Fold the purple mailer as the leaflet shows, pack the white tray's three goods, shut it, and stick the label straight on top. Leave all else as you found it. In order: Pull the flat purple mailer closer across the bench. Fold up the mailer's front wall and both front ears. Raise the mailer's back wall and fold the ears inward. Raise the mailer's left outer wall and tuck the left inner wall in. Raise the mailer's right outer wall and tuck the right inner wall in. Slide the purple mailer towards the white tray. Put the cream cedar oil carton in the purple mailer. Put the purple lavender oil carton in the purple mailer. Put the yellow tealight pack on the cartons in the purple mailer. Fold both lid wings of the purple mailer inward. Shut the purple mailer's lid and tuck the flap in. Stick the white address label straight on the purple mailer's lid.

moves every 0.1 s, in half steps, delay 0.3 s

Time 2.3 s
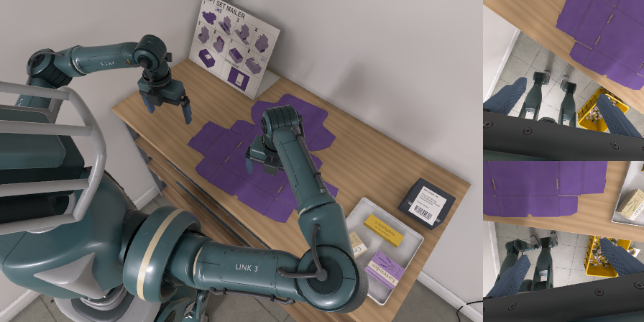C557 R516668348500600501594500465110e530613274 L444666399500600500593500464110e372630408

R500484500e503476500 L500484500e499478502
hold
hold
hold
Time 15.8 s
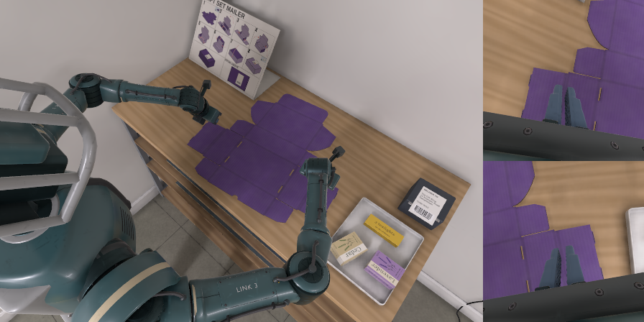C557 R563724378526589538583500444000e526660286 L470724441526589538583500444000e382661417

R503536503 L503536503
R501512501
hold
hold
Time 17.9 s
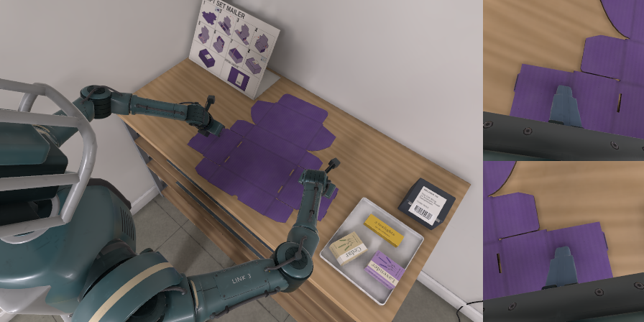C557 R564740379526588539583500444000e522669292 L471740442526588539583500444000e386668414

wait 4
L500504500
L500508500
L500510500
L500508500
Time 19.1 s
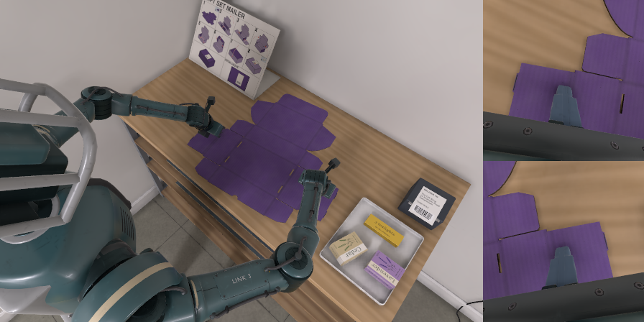C557 R563740379526589538583500444000e522669292 L470741443526588539583500444000e386669414

hold
hold
hold
hold
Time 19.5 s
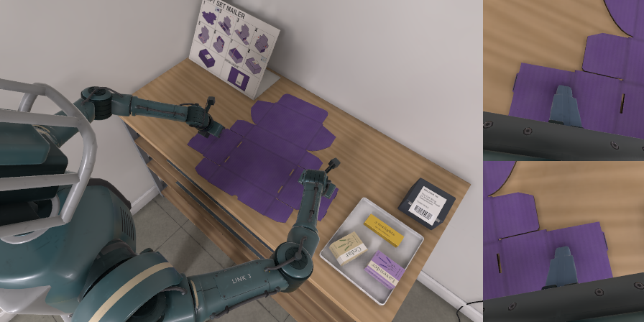C557 R564740379526588538583500444000e522669292 L470741443526588539583500444000e386669414

R500508500 L500508500
R497516497 L499516499
R484518485501502501500 L489518491500502500500
R466518469499504501500 L475518482499504501500
R448518455497504503500 L462518473497506503500
R437518446497506503500 L452518465497506503500
R429520440497506503500 L447518462497506503500
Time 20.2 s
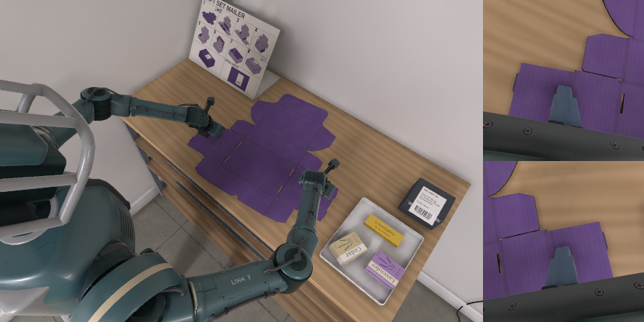C557 R562740378527587540582500443000e523669288 L470741442528587540582500443000e383669414

R425520436496506504500e510500437 L445518461497508503500
R422520433496508504500e506500441 L441518459497508506500
R420520430496508504500e503504443 L440518458497508506500
R420520430496508504500e500506446 L440520458496508504500
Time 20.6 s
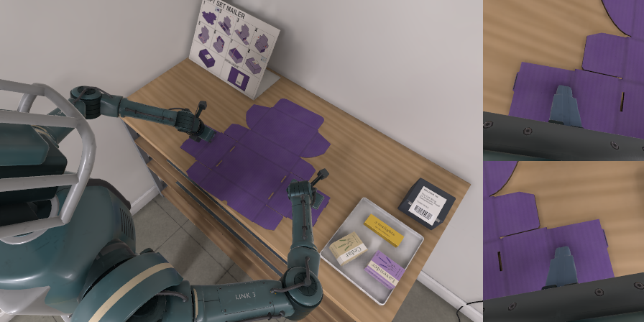C557 R549740367530587539579500439000e526669274 L460741435531587538579499439000e373669416

R422518433494508505500 L443520458496508504500
R426518437495506507500 L445520461496506504500e458492498
R431518442495506507500 L448520464496506504500
R439518448496506504500 L453520467497504506500
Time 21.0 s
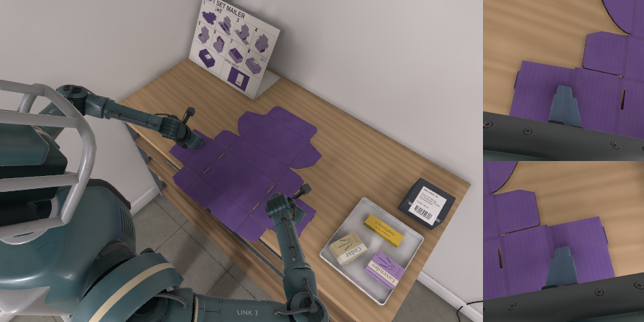C557 R535740354533587537575500434000e526669263 L450741427533587537575500434000e362668416

R450518457 L459520470497504506500
R466518472496502504500 L471520480
hold
hold
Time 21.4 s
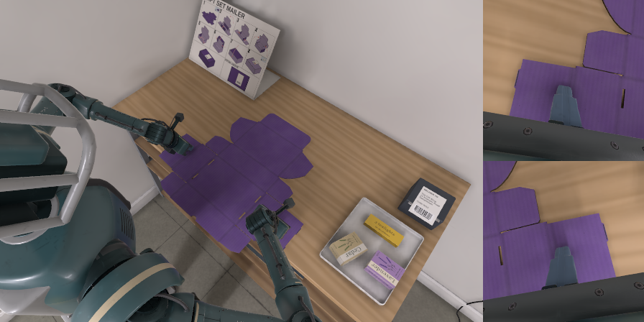C557 R524740345534587536573500431000e525670256 L442741421534587536573500431000e355667415

hold
R491492487497500511500 L495490486493500507540
R487468480499498517510 L503466473492498510540
R486452472509498527500 L530450456490498509540
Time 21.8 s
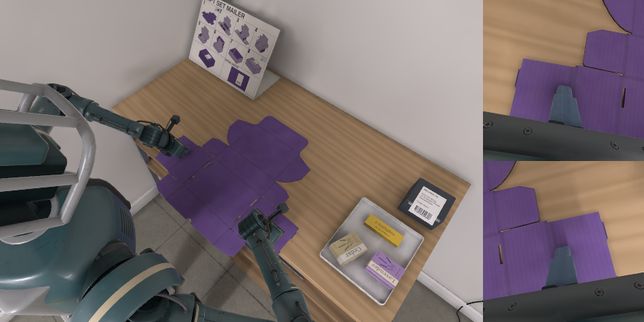C557 R522740344534587536572500431000e525670256 L441741421534587535572500431000e354667415

R476460459517496539500 L550460433488498511540e572498510
R464474449527494551500 L565482420488500511540e593510504
R453484443534494555500 L569498415491500511540e601520495
R458492451532498547500 L560504429491500508540e587520488
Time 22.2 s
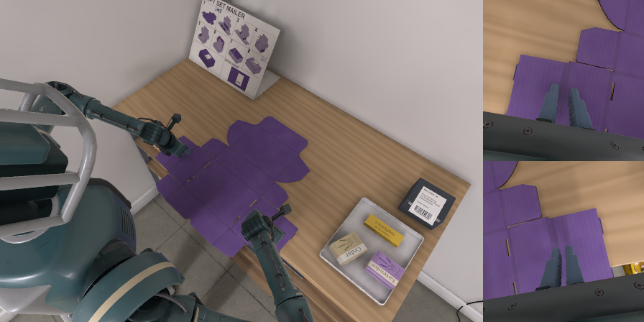C557 R519733338516590541572517433010e525663245 L446734412528591529573500432031e362665417

R469498466524498535500 L545504448494500505500
R474504475521498529500 L536504459496500504500
R478504476520498528500 L536504459496500504500
R480510478519498526500 L535502458496500504500
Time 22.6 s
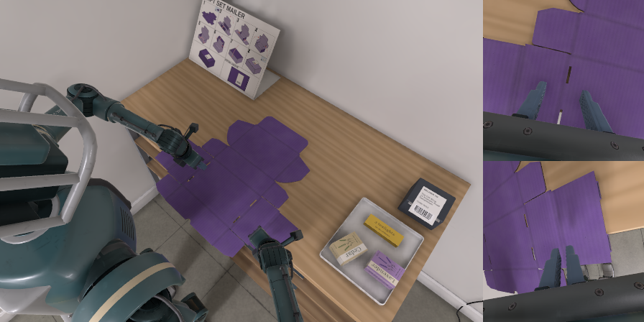C557 R510731328487580559562553443010e520654228 L458734397522595524573500432067e380669415

R481514482517498525500 L534502461496500504500
R480518483517496522500 L534502461496500504500
R479520486517496522500e486530488 L534504461494500503500e546504482
R477528486521496526500 L539504454496500504500
